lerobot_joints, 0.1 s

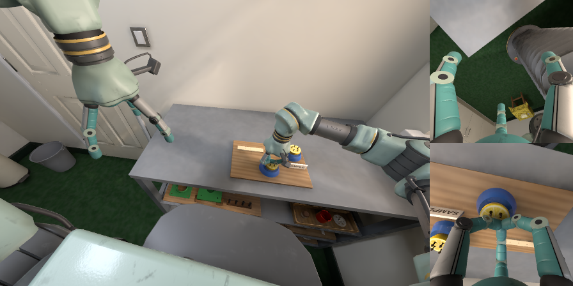R joints 81 32 -88 100 -133 107 141, 499 -132 918, 2 0 -100, 27 96 1, 0, tips 0 -7 132, 8 4 133, -7 4 132. L joints -17 131 49 130 -75 99 -60, 294 245 1205, 0 0 -100, 0 -100 0, 142, tips 0 82 147, 71 -41 147, -71 -41 147. Torso joints 394. Base. Camera 102 18 1428, 66 14 -74, 22 -98 0
{"right_j1.pos": 80.7, "right_j2.pos": 31.5, "right_j3.pos": -87.8, "right_j4.pos": 100.4, "right_j5.pos": -133.4, "right_j6.pos": 106.9, "right_j7.pos": 140.8, "right_grip.pos": 0, "right_thumb_x.pos": 0.0, "right_thumb_y.pos": -6.8, "right_thumb_z.pos": 132.5, "right_index_x.pos": 7.6, "right_index_y.pos": 4.0, "right_index_z.pos": 132.6, "right_middle_x.pos": -6.6, "right_middle_y.pos": 3.9, "right_middle_z.pos": 132.2, "left_j1.pos": -17.4, "left_j2.pos": 131.0, "left_j3.pos": 49.3, "left_j4.pos": 129.7, "left_j5.pos": -75.0, "left_j6.pos": 99.1, "left_j7.pos": -59.6, "left_grip.pos": 100, "left_thumb_x.pos": 0.0, "left_thumb_y.pos": 82.0, "left_thumb_z.pos": 146.6, "left_index_x.pos": 71.1, "left_index_y.pos": -41.0, "left_index_z.pos": 146.5, "left_middle_x.pos": -71.1, "left_middle_y.pos": -41.0, "left_middle_z.pos": 146.5, "t1.pos": 394.2, "forward.pos": 0.0, "left.pos": 0.0, "turn_left.pos": 0.0}

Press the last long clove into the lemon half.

{"right_j1.pos": 80.5, "right_j2.pos": 31.5, "right_j3.pos": -87.8, "right_j4.pos": 100.5, "right_j5.pos": -133.4, "right_j6.pos": 106.8, "right_j7.pos": 140.9, "right_grip.pos": 0, "right_thumb_x.pos": 0.0, "right_thumb_y.pos": -4.8, "right_thumb_z.pos": 131.4, "right_index_x.pos": 3.6, "right_index_y.pos": 1.9, "right_index_z.pos": 130.5, "right_middle_x.pos": -4.6, "right_middle_y.pos": 2.9, "right_middle_z.pos": 131.1, "left_j1.pos": -17.4, "left_j2.pos": 131.0, "left_j3.pos": 49.3, "left_j4.pos": 129.7, "left_j5.pos": -75.0, "left_j6.pos": 99.1, "left_j7.pos": -59.6, "left_grip.pos": 100, "left_thumb_x.pos": 0.0, "left_thumb_y.pos": 82.0, "left_thumb_z.pos": 146.6, "left_index_x.pos": 71.1, "left_index_y.pos": -41.0, "left_index_z.pos": 146.5, "left_middle_x.pos": -71.1, "left_middle_y.pos": -41.0, "left_middle_z.pos": 146.5, "t1.pos": 394.1, "forward.pos": 0.1, "left.pos": 0.1, "turn_left.pos": 0.0}
